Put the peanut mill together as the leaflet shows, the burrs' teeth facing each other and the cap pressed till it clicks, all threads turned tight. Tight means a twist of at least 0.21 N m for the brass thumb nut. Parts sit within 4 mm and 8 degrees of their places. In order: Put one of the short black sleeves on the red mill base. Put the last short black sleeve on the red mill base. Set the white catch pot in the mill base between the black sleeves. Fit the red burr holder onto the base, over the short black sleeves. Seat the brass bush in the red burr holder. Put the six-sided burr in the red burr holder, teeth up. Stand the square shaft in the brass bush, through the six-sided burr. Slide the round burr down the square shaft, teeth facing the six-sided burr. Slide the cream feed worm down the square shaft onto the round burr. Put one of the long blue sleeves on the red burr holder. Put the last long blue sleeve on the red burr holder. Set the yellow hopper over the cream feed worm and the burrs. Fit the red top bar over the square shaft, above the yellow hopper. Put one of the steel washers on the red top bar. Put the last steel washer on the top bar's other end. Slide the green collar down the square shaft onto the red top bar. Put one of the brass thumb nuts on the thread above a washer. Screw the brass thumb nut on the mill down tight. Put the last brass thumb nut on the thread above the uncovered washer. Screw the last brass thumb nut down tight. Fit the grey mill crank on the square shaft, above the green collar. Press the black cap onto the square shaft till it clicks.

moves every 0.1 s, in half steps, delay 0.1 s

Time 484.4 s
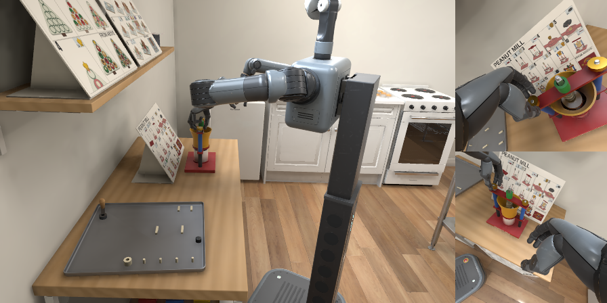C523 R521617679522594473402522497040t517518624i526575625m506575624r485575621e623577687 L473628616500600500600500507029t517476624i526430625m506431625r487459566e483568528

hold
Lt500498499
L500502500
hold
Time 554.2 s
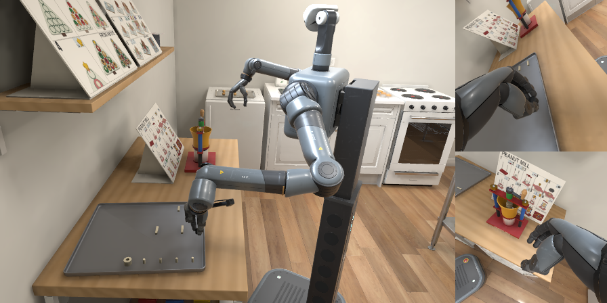C523 R521617678522594473402522497040t517518624i526575625m506575624r485575621e622584688 L483671479500600501533501406011t517467623i525439624m506440624r487458557e574608458

L489470528502496499500
L475460558500494500500
L463452589500490500500
L457450602500488500500
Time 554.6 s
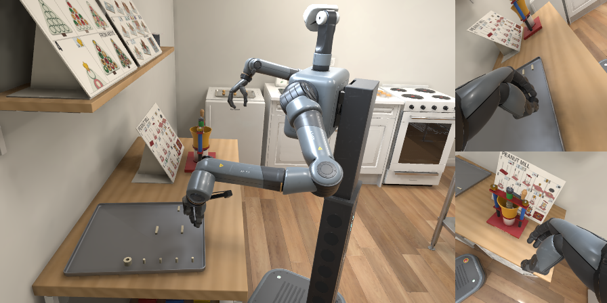C523 R521617678522594473402522497040t517518624i526575625m506575624r485575621e622584688 L480666486500600501536501407011t517467623i525439624m506440624r486458557e573608458

L455450603500488500500
L458450603500488500500
L459452601500490500500t503483494i499510496m500509496r500499499
L459452601503490501500t503481494
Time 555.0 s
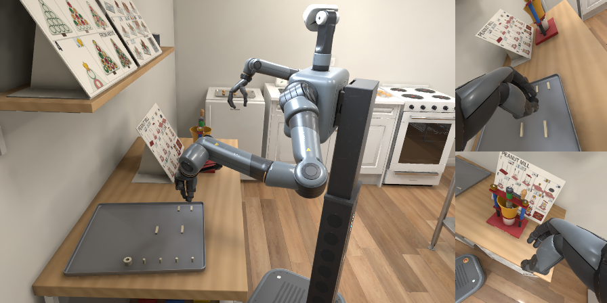C523 R521617678522594473402522497040t517518624i526575625m506575624r485575621e622584688 L470655509501600501544500410011t517467623i525439624m506440624r486458557e562610458

L459450601503488501500t503479492i499512496m500510495
L459450601501488502500t503476491i499513496m500511495
L457450602501488502500
L459452601502488499500
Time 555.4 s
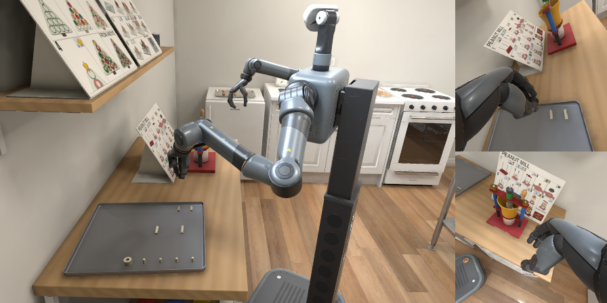C523 R521617678522594473402522497040t517518624i526575625m506575624r485575621e622584688 L461644531501600501551500414011t517467623i525439624m506440624r486457556e544611461

L464452602502488499500e410506548
L473454606501488502500e417508556
L487456609501488502500
L505462612503488501500
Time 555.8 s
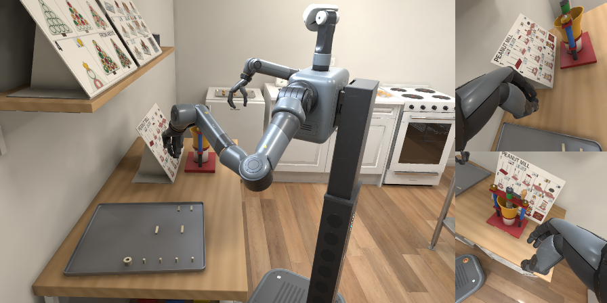C523 R520617678522594473402522497040t517518624i526575625m506575624r485575621e622584688 L453634554502600501559500419010t517467623i525439624m506440624r486457556e524612471

L520466612503488501500
L530468613503486501500
L532470614501486502500
L533472611500488500500
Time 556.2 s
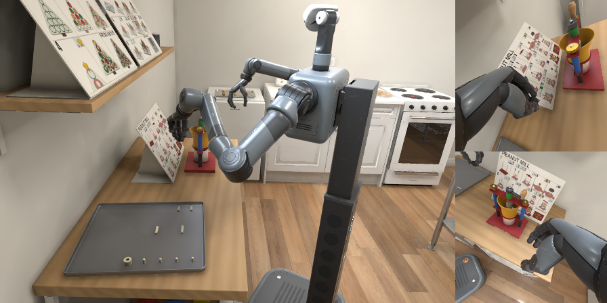C523 R521617678522594473402522497040t517518624i526575625m506575624r485575621e622584688 L457626579501600502567500426010t517467623i525439624m506440624r486457556e510613486

L532472609502488499500
L532472609502488499500
L533470611503488501500
L533470611501488502500
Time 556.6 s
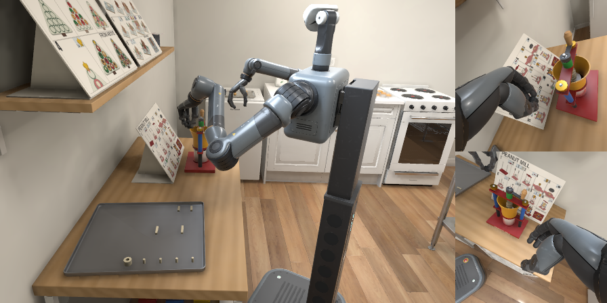C523 R520617678522594473402522497040t517518624i526575625m506575624r485575621e622584688 L464619604502600502574500432010t517467623i525439624m506440624r486457556e500613507

L533472611500488500500
L530476602502488499500
L527482586503490501500
L515504552501494502500
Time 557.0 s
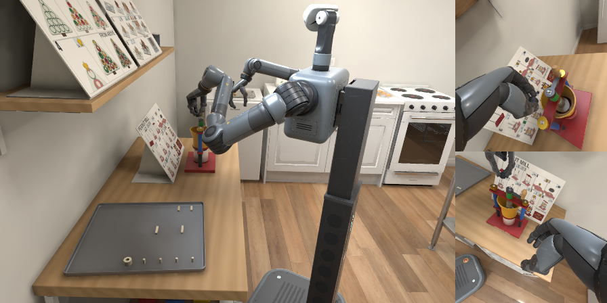C523 R521617678522594473402522497040t517518624i526575625m506575624r485575621e622584688 L471613628502600502580500440010t517467623i525439624m506440624r486457556e496608531

L506526517
L501522502
hold
L499500498
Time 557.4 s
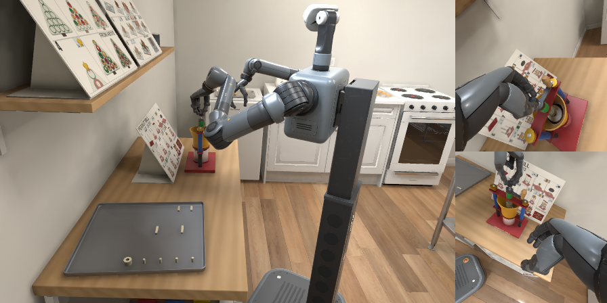C523 R521617678522594473402522497040t517518624i526575625m506575624r485575621e622584688 L473616635501600502581501442010t517467623i525439624m506440624r486457556e497608537

hold
hold
L503500501503500501500
L504502500504502500500
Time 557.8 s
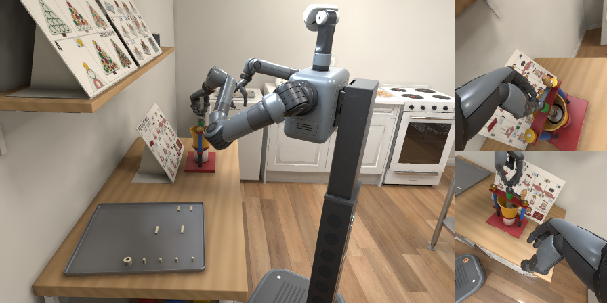C523 R521617678522594473402522497040t517518624i526575625m506575624r485575621e622584688 L473616635501600502581501442010t517467623i525439624m506440624r486457556e497608537

hold
hold
hold
hold
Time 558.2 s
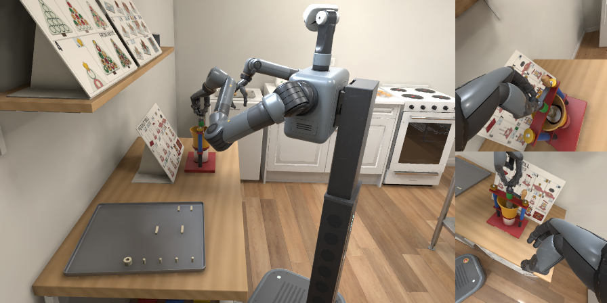C523 R520617678522594473402522497040t517518624i526575625m506575624r485575621e622584688 L473616635501600504581502441010t517467623i525439624m506440624r486457556e497609536

hold
L500502500
L501506497
L501508497500498500500
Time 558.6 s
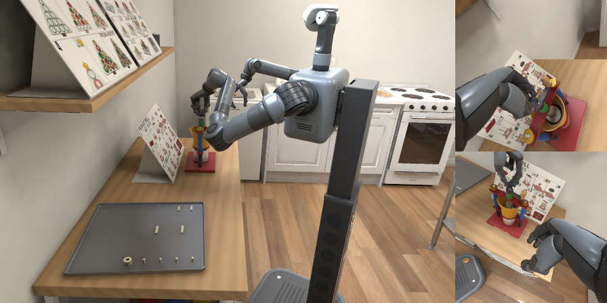C523 R521617678522594473402522497040t517518624i526575625m506575624r485575621e622584688 L474617635501600504581502441010t517467623i525439624m506440624r486457556e497609536

L500506500
L501504502
L500504500t504477491i499514494
L500506500
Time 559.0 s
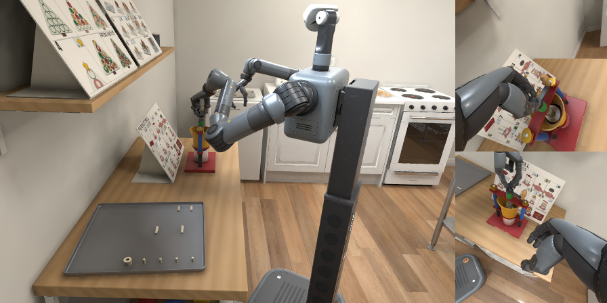C523 R521617678522594473402522497040t517518624i526575625m506575624r485575621e622584688 L474618635501600504581502442010t517467623i525439624m506440624r486457556e498610536

L500506500
L500504500
hold
hold
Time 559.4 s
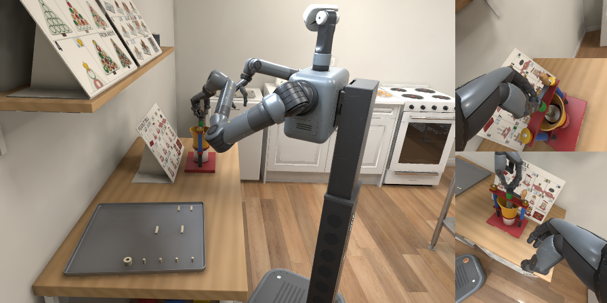C523 R521617678522594473402522497040t517518624i526575625m506575624r485575621e622584688 L474619635501600504581502442010t517467623i525440624m506440624r486457556e498610536

hold
L499504498
L501508497
L500510496
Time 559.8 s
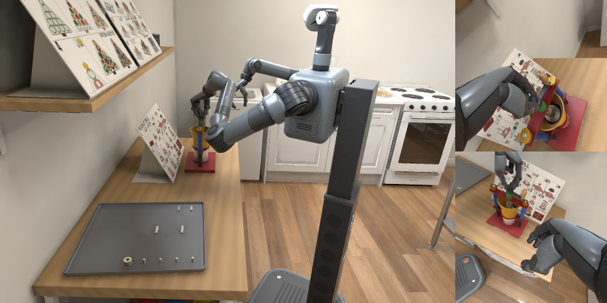C523 R521617678522594473402522497040t517518624i526575625m506575624r485575621e622584688 L473620635501600505581502442010t517467623i525440624m506440624r486457556e498610536

L498510497
L498512497
hold
L497514499
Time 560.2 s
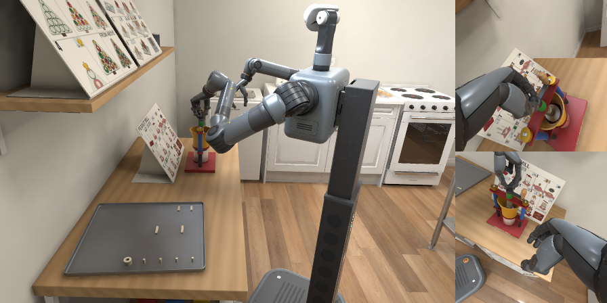C523 R521617678522594473402522497040t517518624i526575625m506575624r485575621e622584688 L474620634500600505581502442010t517467623i525440624m506441624r486457556e498611535

hold
L499514498
hold
hold
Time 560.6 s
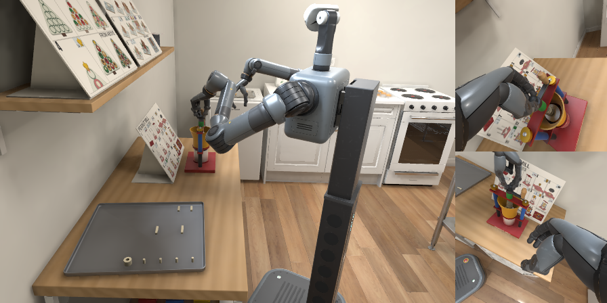C523 R521617678522594473402522497040t517518624i526575625m506575624r485575621e622584688 L473620634500600505581503442010t518467623i525440624m506441624r486457556e498611535

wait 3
L498502501500500500500t501488497i499507498m500505498
Lt499500500i500501500m500501500
Lt500501500i500499500m500499500
Lt500501500i500498500m500498500
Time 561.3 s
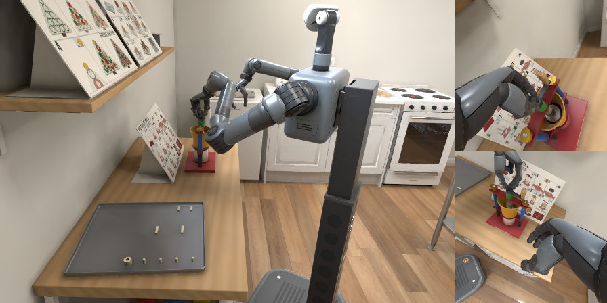C523 R521617678522594473402522497040t517518624i526575625m506575624r485575621e622584688 L473620635500600505581503442012t517468624i525439624m506440624r486457556e498611535

Lt500501500i500498500m500498500
Lt500502500i500497500m500497500
Lt500509500i501491500m500490500r500502504
Lt500512500i501488500m500488500r500501505
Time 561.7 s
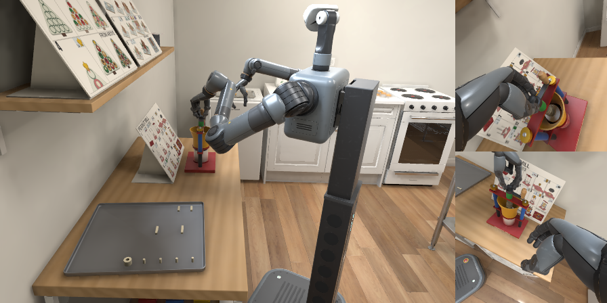C523 R521617678522594473402522497040t517518624i526575625m506575624r485575621e622584688 L473620634500600505581502442017t517470624i525436624m506437624r486457556e498611535

Lt500509500i501492500r500501505
Lr500501506
hold
Lr500501504
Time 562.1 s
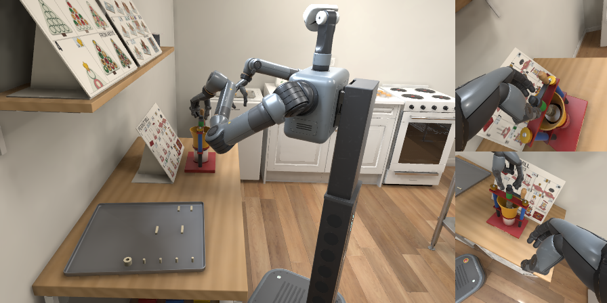C523 R521617678522594473402522497040t517518624i526575625m506575624r485575621e622584688 L473620634500600505581503442038t517480624i526426624m506426624r487459563e498611535

L500496500
L500492500r500501502
L502480485499504498500
L502466457499512498500
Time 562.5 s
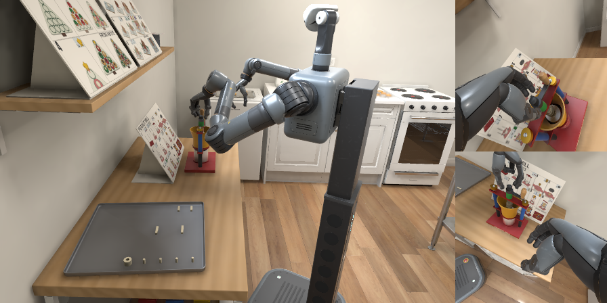C523 R521617679522594473402522497040t517518624i526575625m506575624r485575621e622584688 L473618633501600505581502441038t517481624i526426624m506426624r487460567e498610534

L500466432500520500500
L500480416500526500500
L500490408500528500500
L500494408500528500500
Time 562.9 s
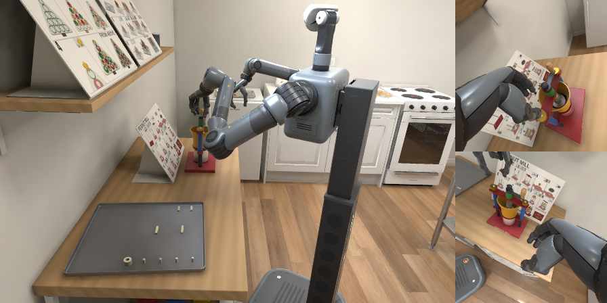C523 R521617678522594473402522497040t517518624i526575625m506575624r485575621e622584688 L473613619501600505571503429038t517481624i526426624m506426624r487460567e497611523

L502494412499526498500
L503494421499524498500
L501496433499520498500
L499498449499514498500
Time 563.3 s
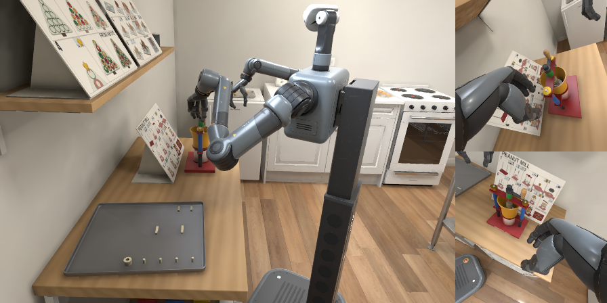C523 R521617678522594473402522497040t517518624i526575625m506575624r485575621e622584688 L474612600502600505556503417038t517481624i526426624m506426624r487460567e501613505

L500498469499510498500
L500498488
hold
hold
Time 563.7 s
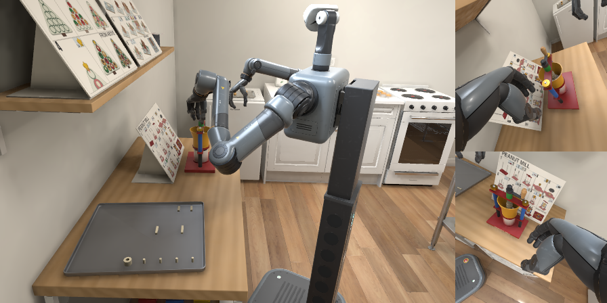C523 R521617678522594473402522497040t517518624i526575625m506575624r485575621e622584688 L474611595503600505551502414038t517481624i526426624m506426624r487460567e503614499

L500500500
hold
hold
hold
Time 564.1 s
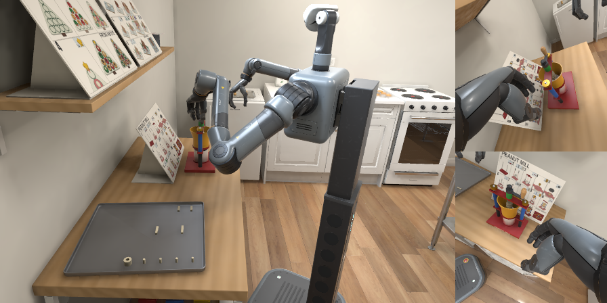C523 R521617678522594473402522497040t517518624i526575625m506575624r485575621e622584688 L474611595503600504551502414038t517481624i526426624m506426624r487460567e503614499

hold
hold
hold
hold
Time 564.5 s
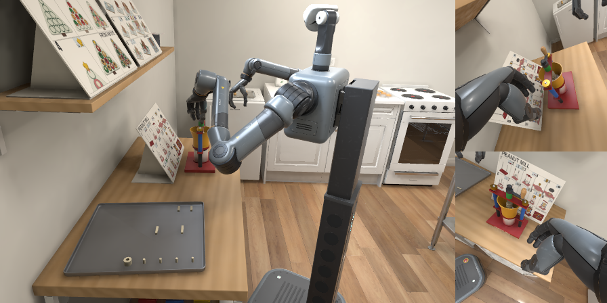C523 R521617678522594473402522497040t517518624i526575625m506575624r485575621e622584688 L474612595503600504551502414038t517481624i526426624m506426624r487460567e503614499

hold
hold
hold
hold
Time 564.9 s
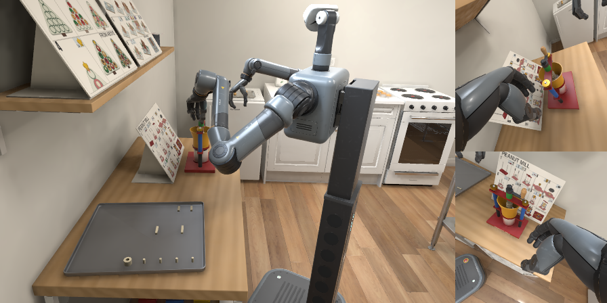C523 R521617678522594473402522497040t517518624i526575625m506575624r485575621e622584688 L474611595503600504551502414038t517481624i526426624m506426624r487460567e503614499

done
